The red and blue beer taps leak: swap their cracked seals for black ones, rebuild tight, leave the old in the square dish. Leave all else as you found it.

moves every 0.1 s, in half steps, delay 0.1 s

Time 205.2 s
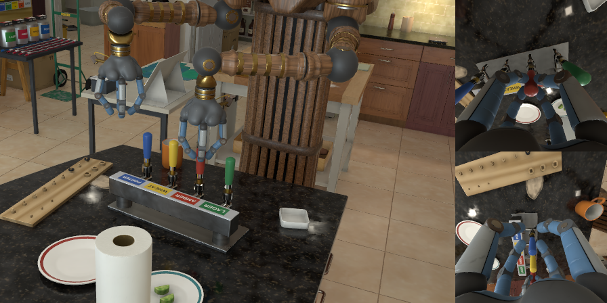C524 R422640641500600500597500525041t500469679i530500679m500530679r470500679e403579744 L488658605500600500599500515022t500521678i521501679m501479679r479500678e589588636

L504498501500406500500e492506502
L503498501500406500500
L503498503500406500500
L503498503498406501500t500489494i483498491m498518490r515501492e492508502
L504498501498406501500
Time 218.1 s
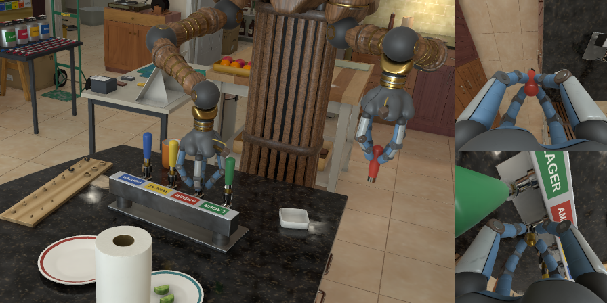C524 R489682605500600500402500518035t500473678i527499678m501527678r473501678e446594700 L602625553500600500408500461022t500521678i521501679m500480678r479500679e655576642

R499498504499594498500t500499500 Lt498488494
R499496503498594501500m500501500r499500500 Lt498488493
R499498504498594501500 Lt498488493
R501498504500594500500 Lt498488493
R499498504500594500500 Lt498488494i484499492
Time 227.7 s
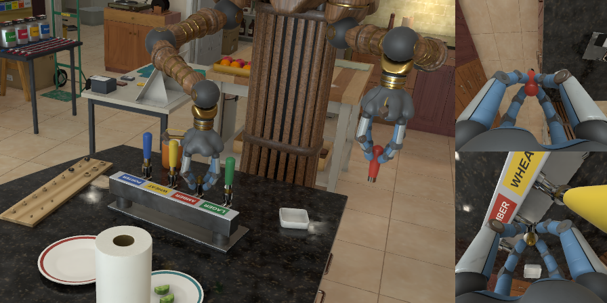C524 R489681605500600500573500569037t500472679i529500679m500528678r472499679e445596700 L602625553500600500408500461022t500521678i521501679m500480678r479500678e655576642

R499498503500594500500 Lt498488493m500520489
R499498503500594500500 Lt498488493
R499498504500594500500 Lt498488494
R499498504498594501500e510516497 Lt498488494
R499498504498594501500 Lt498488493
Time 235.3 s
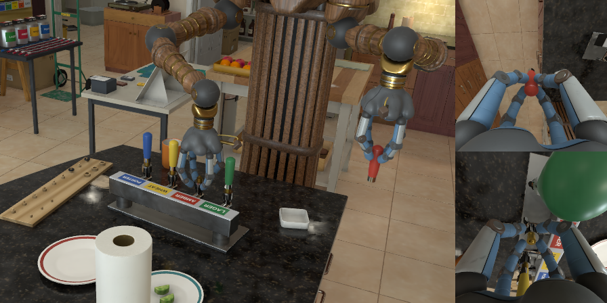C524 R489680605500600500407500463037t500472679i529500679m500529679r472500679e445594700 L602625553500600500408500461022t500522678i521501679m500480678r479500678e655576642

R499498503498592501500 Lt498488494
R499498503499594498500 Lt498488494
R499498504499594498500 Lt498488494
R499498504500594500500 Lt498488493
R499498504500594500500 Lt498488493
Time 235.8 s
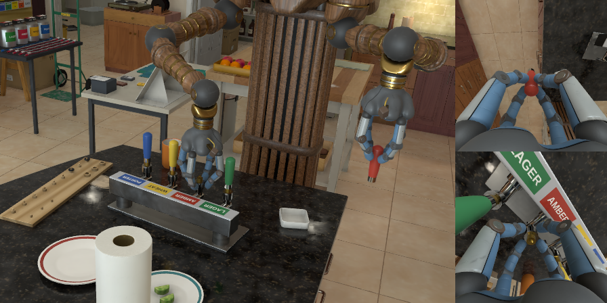C524 R489681605500600500413500550038t500471679i529500679m500529679r471500679e445594700 L602625553500600500408500461022t500521678i521501679m500480678r479500678e655576642

R499498504498594501500 Lt498488493
R499498503498594501500e512512492 Lt498488493
R499498503500594500500 Lt498488494
R499498504500594500500 Lt498488494
R499496504500592500500 Lt498488494
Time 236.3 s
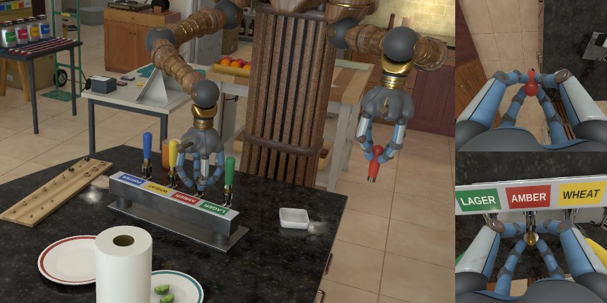C524 R489681605500600500486500599038t500471679i529500679m500529679r471500679e445595700 L602625553500600500408500461022t500521678i521501679m500480678r479500678e655576642

R499498504500592500500 Lt498488493
R499498504500594500500 Lt498488493
R499498504500594500500 Lt498488493
R499498503500594500500 Lt498488494
R499498503500594500500 Lt498488494i485499492
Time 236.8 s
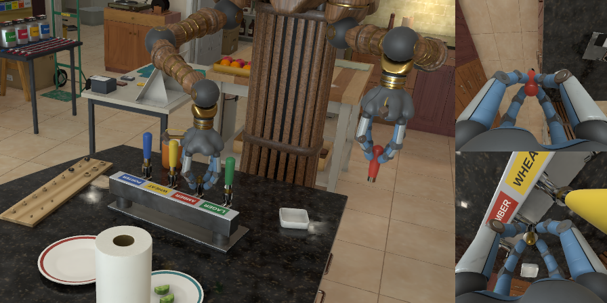C524 R489681606500600500569500573038t500471679i529500679m500529679r471500679e445596701 L602625553500600500408500461022t500521678i521501679m500480678r479500678e655576642

R499498504500594500500e513516494 Lt498488494
R499498504500594500500 Lt498488493
R499498504500594500500 Lt498488493
R499498503500594500500 Lt498488493
R499498503500592500500 Lt498488494m500521488
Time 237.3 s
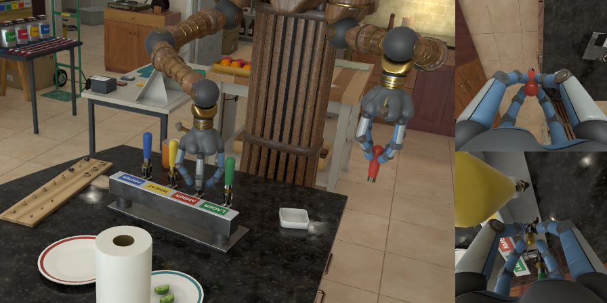C524 R489680605500600500600500490038t500471679i529500679m500529679r471500679e445597701 L602625553500600500408500461022t500521678i521501679m500480678r479500678e655576642

R499498504500592500500 Lt498488494
R499498504500588500500 Lt498488494
R499498504500554500500 Lt498488493
R499498503500518500500 Lt498488493
Lt498488493
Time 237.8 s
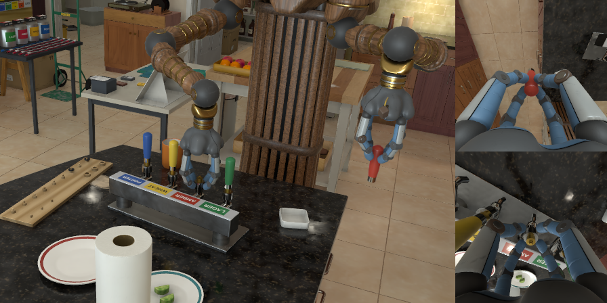C524 R489681605500600500571500429038t500471679i529500679m500529679r471500679e445598701 L602625553500600500408500461022t500521678i521501679m500480678r479500678e655576642

R499498504 Lt498488494
Rt500503500i497500500m500497500r502500500 Lt498488494
R499498504498496501500t500505500i494500500m500495500r504500500 Lt498488494
R499498503498492501500t500505500m500494500r504500500 Lt498488493
R499498503500490500500t500505500i494500500m500494500r505500500 Lt498488493
R499498504500486500500t500501500i494500500m500497500r505500500 Lt498488493
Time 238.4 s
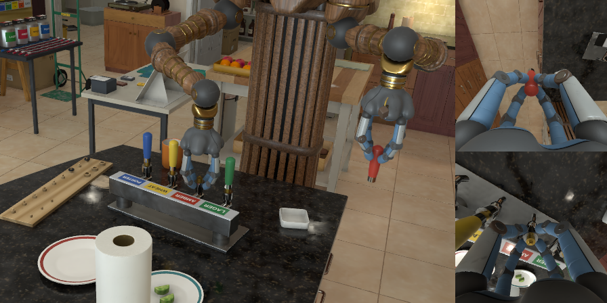C524 R489681605500600499573500431030t500476679i525500679m500525679r474500679e445598701 L602625553500600500408500461022t500522678i521501679m500480678r479500678e655576642

R499498504500470500500t500503499i496500498m500496498r503500499 Lt498488494
R499498503500452500500t500507496i490500494m500489494r509501495 Lt498488494
R499498503500432500500t500512494i484500491m500483491r516501491 Lt498488494
R499498504500414500500t500513493i482500490m500481490r518501490 Lt498488494
R499496504500406500500r517501491 Lt498488493
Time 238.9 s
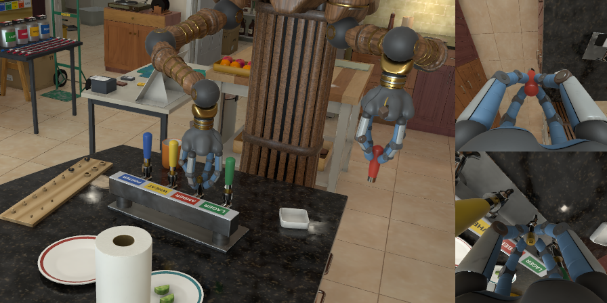C524 R489681605500600500593500463026t500477679i522500679m500523679r476499679e445598701 L602625553500600500408500461022t500522678i521501679m500480678r479500678e655576642

R499496503500406500500 Lt498488493
R499496503500406500500m501482490 Lt498488493
R501496504500406500500i483499491 Lt498488494
R501496504500406500500 Lt498488494
R501496504500406500500 Lt498488494
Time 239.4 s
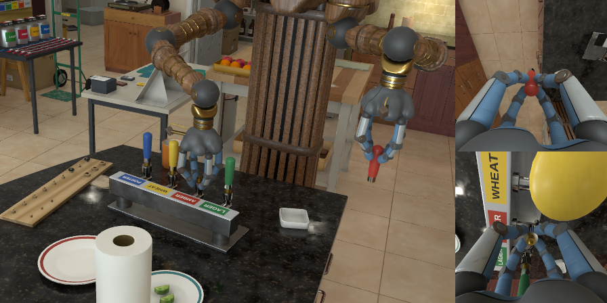C524 R489681605500600500587500550026t500477679i522500679m500523679r476499678e445596700 L602625553500600500408500461022t500521678i521501679m500480678r479500678e655576642

R501496504500406500500 Lt498488494
R501496504500406500500 Lt498488494
R501496504499406498500 Lt498488493
R501496504499406498500 Lt498488493
R502496506500406500500e511508494 Lt498488493
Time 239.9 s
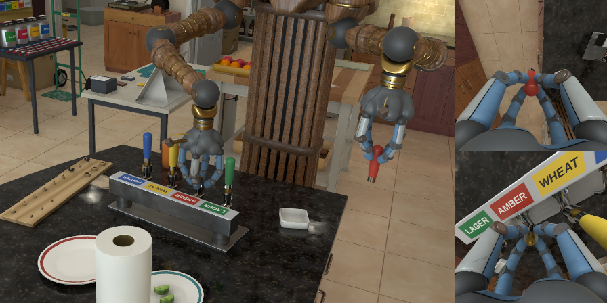C524 R489681605500600500515500599026t500477679i522500679m500523679r476500678e445595700 L602625553500600500408500461022t500522678i521501679m500480678r479500678e655576642

R502496506500406500500 Lt498488494
R502496506500406500500 Lt498488494
R500496506500406500500 Lt498488494
R500496506500406500500 Lt498488494
R500496506502406499500 Lt498488494
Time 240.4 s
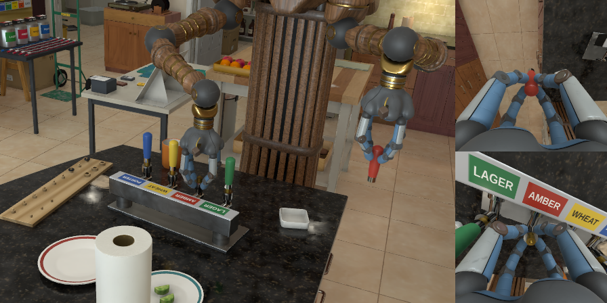C524 R489681605500600500431500573026t500477679i522499679m501523679r476500678e445594700 L602625553500600500408500461022t500522678i521501679m500480678r479500678e655576642

R500496506502406499500 Lt498488493
R500496506500406500500m499483490 Lt498488493
R500496506500406500500 Lt498488493
R500496506500406500500 Lt498488494
R500496506502406499500 Lt498488494
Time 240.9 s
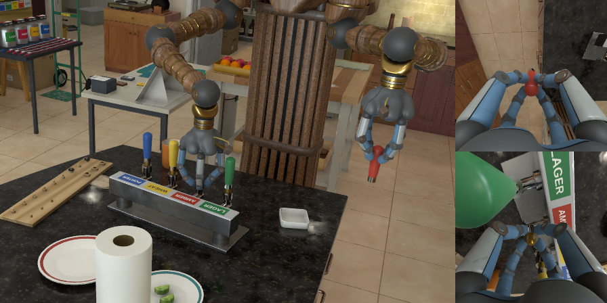C524 R489681605500600500400500491026t500478679i522500679m500523679r476500678e445593700 L602625553500600500408500461022t500521678i521501679m500480678r479500678e655576642

R498496507502406499500 Lt498488494
R497496505500408500500 Lt498488494
R497496505500408500500 Lt498488494
R497496505500406500500 Lt498488493
R497496505500406500500 Lt498488493
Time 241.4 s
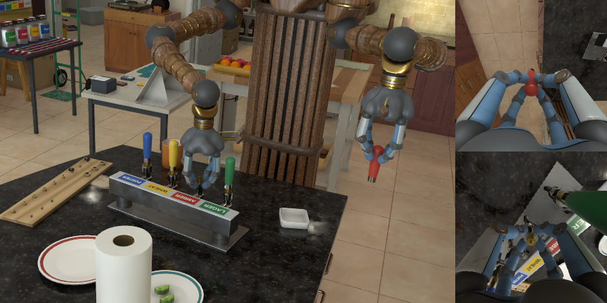C524 R489681605500600500445500417026t500478679i522500679m500523679r476500678e445593700 L602625553500600500408500461022t500522678i521501679m500480678r479500678e655576642

R497496505501406502500 Lt498488493
R497496505501414502500 Lt498488494
R497496505500450500500 Lt498488494
Lt498488494
Lt498488494
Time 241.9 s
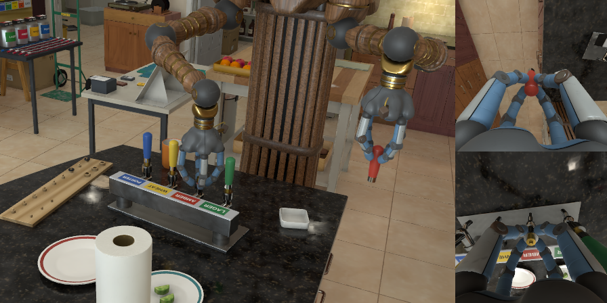C524 R489680605500600500518500402026t500478679i522500679m500523679r476500678e445592700 L602625553500600500408500461022t500522678i521501679m500480678r479500678e655576642

Lt498488494
Rt500508496i488499494m500487494r512501494 Lt498488494
R499496503500504500500t500502499i496500498m500496498r504500498 Lt498488493
R499496503500508500500t500499500i501500500m500501500r499500500 Lt498488493
R497496505500512500500t500499500i501500500m500501500r499500500 Lt498488493
R497496505500516500500t500498500i502500500m500502500r498500500 Lt498488494
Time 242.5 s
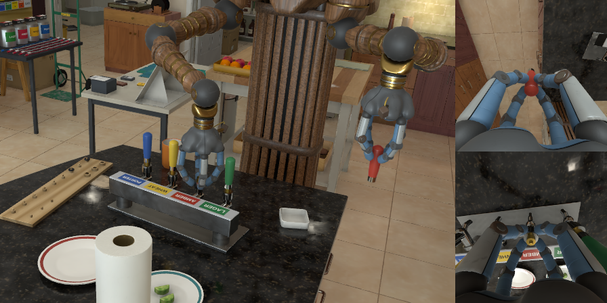C524 R489680605500600500516500401028t500476679i523500679m500524679r475500679e445592700 L602625553500600500408500461022t500521678i521501679m500480678r479500678e655576642

R499498503500532500500t500498499i502500499m499502499r498500499 Lt498488494
R499498503498550501500t500496500i503500499m499503499r497500500e511514494 Lt498488494
R499498504498570501500r498500500 Lt498488494
R499498504500586500500i503500500 Lt498488494
R501498504500592500500 Lt498488493
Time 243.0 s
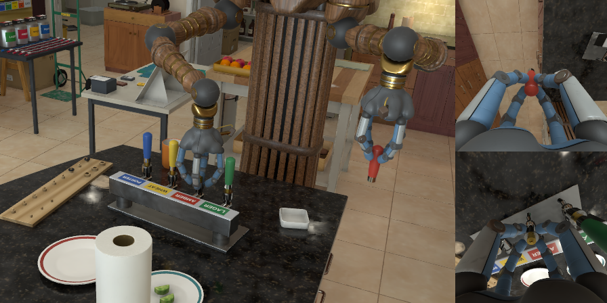C524 R489680605500600500476500403036t500472679i527500679m500528678r472500678e445593700 L602625553500600500408500461022t500522678i521501679m500480678r479500678e655576642

R501498504500594500500 Lt498488493
R499498504500594500500 Lt498488493
R499498503498594501500 Lt498488494
R499498503498592501500r499500500 Lt498488494
R499498504497592499500t500499500 Lt498488494
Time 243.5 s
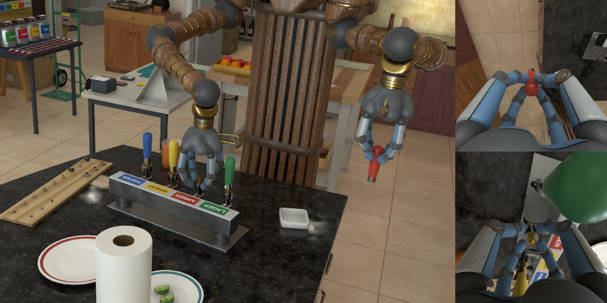C524 R489680605499600500409500458037t500472679i529500679m500529678r472500678e445593700 L602625553500600500408500461022t500521678i521501679m500480678r479500678e655576642

R499498504499594498500 Lt498488494
R499498504500594500500 Lt498488494
R499498504500594500500 Lt498488494
R499498504498592501500 Lt498488493
R499498503498592501500e511514494 Lt498488493
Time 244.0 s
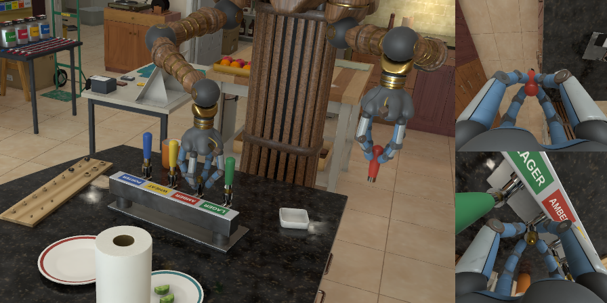C524 R489680605500600500411500545038t500471679i529500679m500529678r471500678e445593700 L602625553500600500408500461022t500522678i521501679m500480678r479500678e655576642

R499498503500594500500 Lt498488493
R499500504500594500500 Lt498488494
R499498504500592500500 Lt498488494
R499498504500592500500 Lt498488494
R499498504498594501500 Lt498488494
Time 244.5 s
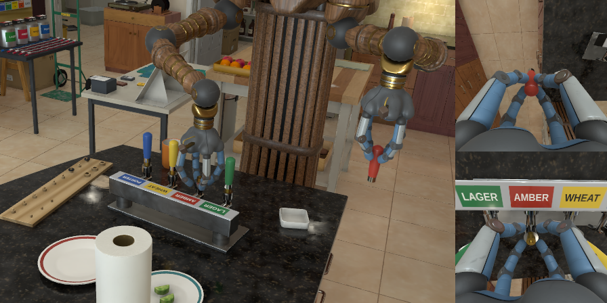C524 R489680605500600500479500598038t500471679i529500679m500529678r471500678e445595700 L602625553500600500408500461022t500522678i521501679m500480678r479500678e655576642

R499498504498594501500 Lt498488494
R499496504500594500500 Lt498488493
R499496503500594500500 Lt498488493
R499498503500592500500 Lt498488494
R499498504500592500500 Lt498488494
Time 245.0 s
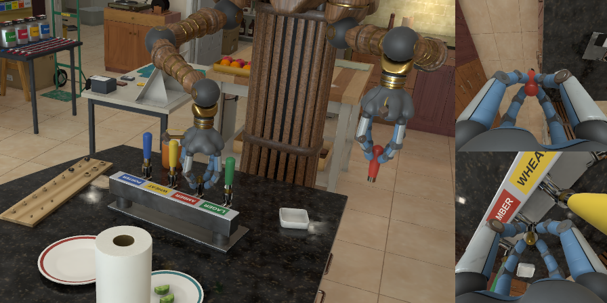C524 R489680605500600500564500577038t500471679i529500679m500529678r471500678e445595700 L602625553500600500408500461022t500521678i521501679m500480678r479500678e655576642

R499498504500594500500 Lt498488494
R499498503498594501500 Lt498488494
R499498503498594501500e510512497 Lt498488494
R499498504500592500500 Lt498488494
R499498504500592500500 Lt498488493
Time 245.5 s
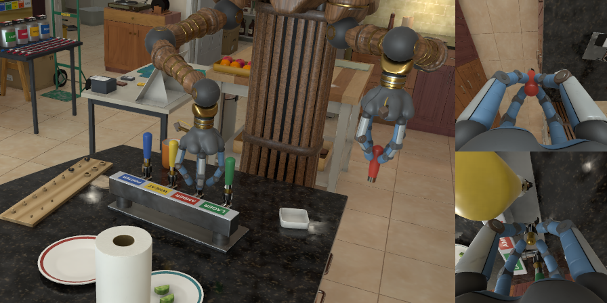C524 R489680605500600500600500498038t500471679i529500679m500529678r471500678e445596701 L602625553500600500408500461022t500522678i521501679m500480678r479500678e655576642

R499498504500594500500 Lt498488493
R499498504499582498500 Lt498488493
R499498503500546500500 Lt498488494
R499498503 Lt498488494
Lt498488494
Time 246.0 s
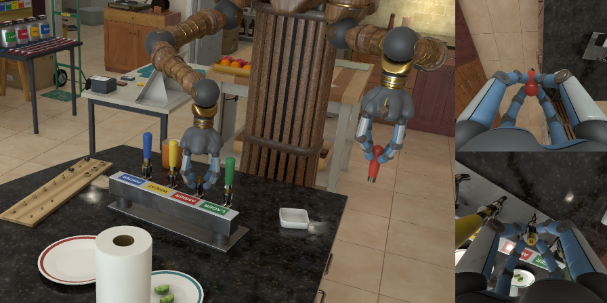C524 R489680605500600500572500431038t500471679i529500679m500529678r471500678e445597701 L602625553500600500408500461022t500521678i521501679m500480678r479500678e655576642

Lt498488494
R499498504 Lt498488494
Lt498488494
R499500504 Lt498488493
Lt498488493
Lt498488493
Lt498488494
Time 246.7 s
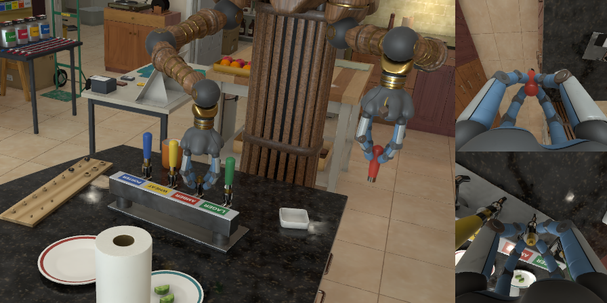C524 R489680605500600500572500431038t500471679i529500679m500529678r471500678e445597701 L602625553500600500408500461022t500521678i521501679m500480678r479500678e655576642

Lt498488494
Rt500501500i499500500 Lt498488494
R499498503499498498500t500505500i495500500m500496500r504500500 Lt498488494
R499498503499494498500 Lt498488494
R497498505500492500500t500505500i495500500m500496500r504500500 Lt498488494
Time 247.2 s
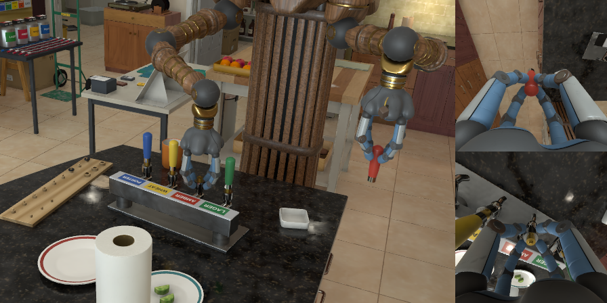C524 R489680605500600500573500432034t500474679i526500679m500527679r473500679e445598701 L602625553500600500408500461022t500522678i521501679m500480678r479500678e655576642

R499498504498488501500t500505500i495500500m500495500r504500500 Lt498488493
R499498504498474501500t500505500i495500500r504500500 Lt498488493
R499498503500458500500t500502499i498500499m500499499r501500499 Lt498488493
R499498503500438500500t500506496i492500495m500492495r508500495 Lt498488494
R499498503500420500500t500510494i485500491m500485492r515500492 Lt498488494
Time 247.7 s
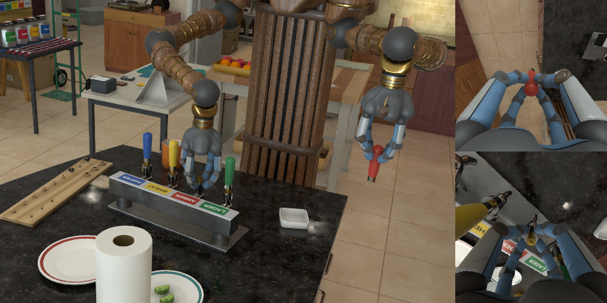C524 R489680605500600500589500454028t500477680i523500680m500525679r475500679e445597701 L602625553500600500408500461022t500521678i521501679m500480678r479500678e655576642

R499498503500410500500t500513493i482500490m500483491r518500491 Lt498488494
R501496504500406500500t500512494i483499491r516500492 Lt498488494
R501494504500406500500r516501492 Lt498488494
R501494504500406500500 Lt498488494
R501494504500406500500 Lt498488493
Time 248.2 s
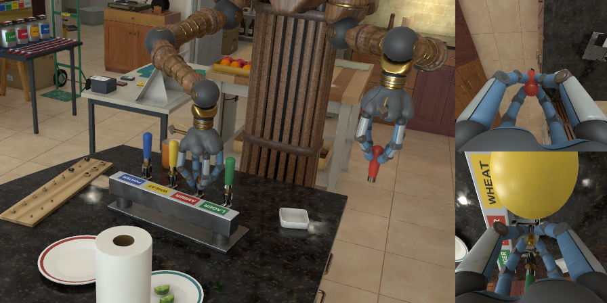C524 R489681605500600500592500538025t500478679i521500678m500523678r477500678e445596701 L602625553500600500408500461022t500522678i521501679m500480678r479500678e655576642

R501494504500406500500 Lt498488493
R501496504499406498500e511508494 Lt498488493
R502496506499406498500 Lt498488494
R500494506500406500500 Lt498488494
R502494506500406500500 Lt498488494
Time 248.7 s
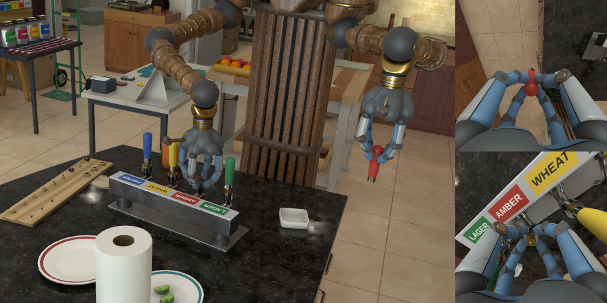C524 R489681605500600500527500596025t500478679i522499678m500523678r477500678e445595701 L602625553500600500408500461022t500522678i521501679m500480678r479500678e655576642

R502496506500406500500 Lt498488494
R500494506500406500500 Lt498488494
R500494506500406500500 Lt498488494
R500496506500406500500 Lt498488493
R500496506500406500500 Lt498488493
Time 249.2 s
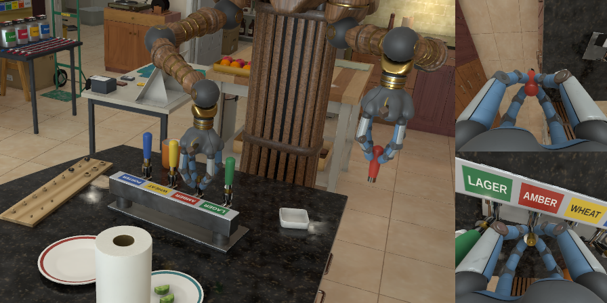C524 R489681605500600500441500581025t500478679i522499678m500523678r477500678e445594700 L602625553500600500408500461022t500522678i521501679m500480678r479500678e655576642

R500494506500406500500 Lt498488493
R500494506500406500500 Lt498488494
R500496506500406500500 Lt498488494
R500496506500406500500 Lt498488494
R497494505501406502500 Lt498488494
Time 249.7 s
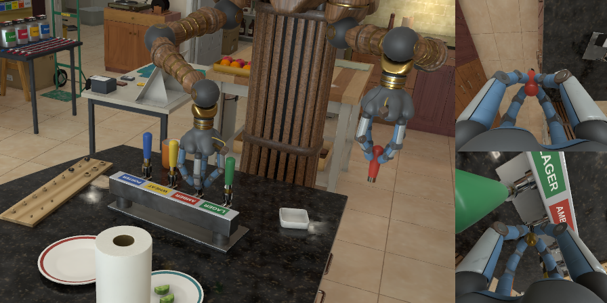C524 R489681605500600499400500504025t500479679i522500678m500523678r477500678e445593700 L602625553500600500408500461022t500522678i521501679m500480678r479500678e655576642

R497494505501406502500e513508494 Lt498488494
R497494505502406499500 Lt498488493
R497496505502406499500 Lt498488493
R499496503500406500500 Lt498488493
R499496503500406500500 Lt498488494
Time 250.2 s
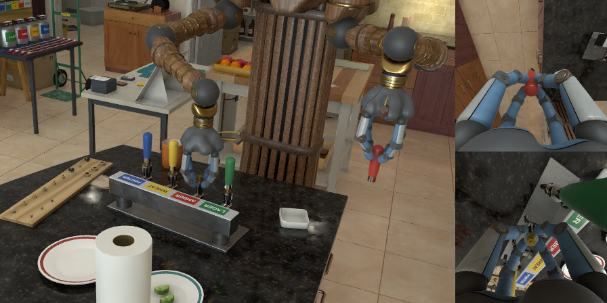C524 R489680605500600500435500424025t500479679i522500678m501523678r477500678e445593700 L602625553500600500408500461022t500521678i521501679m500480678r479500678e655576642

R499496504500406500500i483501490r515499492 Lt498488494
R499496504500406500500 Lt498488494
R499494504500410500500 Lt498488494
R499496504500440500500 Lt498488494
R499498503500476500500 Lt498488494
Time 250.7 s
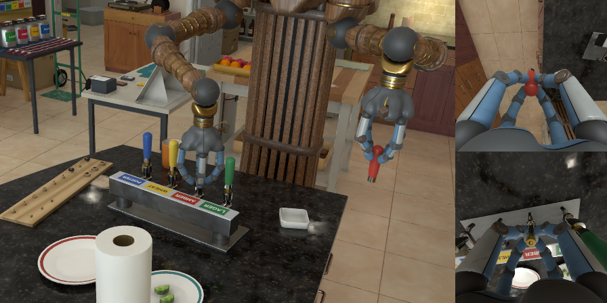C524 R489679606500600500516500401025t500479679i521500678m500523678r477500678e445592700 L602625553500600500408500461022t500522678i521501679m500480678r479500678e655576642

R499498503i484500492 Lt498488493
Lt498488493
R499496504 Lt498488493
R499486504 Lt498488494
R499474504 Lt498488494
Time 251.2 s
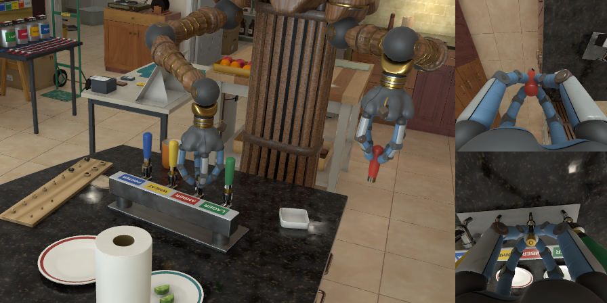C524 R489679605500600500521500402025t500479679i521500678m500523678r477500678e445592700 L602625553500600500408500461022t500521678i521501679m500480678r479500678e655576642

R499466503500502500500 Lt498488494
R499466503500506500500 Lt498488494
R499464504500506500500 Lt498488494
R499460504500506500500 Lt498488493
R499444503500506500500 Lt498488493
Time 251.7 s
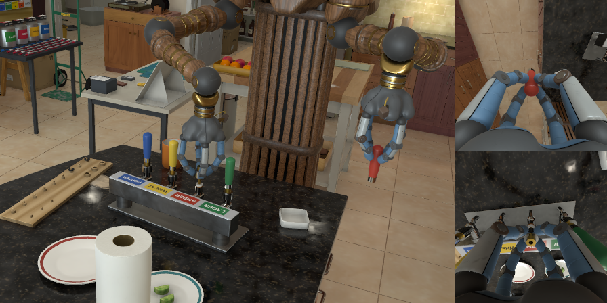C524 R489670605500600500517500401025t500479679i521500678m500523678r477500678e444588700 L602625553500600500408500461022t500522678i521501679m500480678r479500678e655576642

R499428504500506500500 Lt498488493
R494412506500508500500 Lt498488494
R487402511499510498500 Lt498488494
R468408517500512500500 Lt498488494
R449426523500514500500t500512493r515501492 Lt498488494
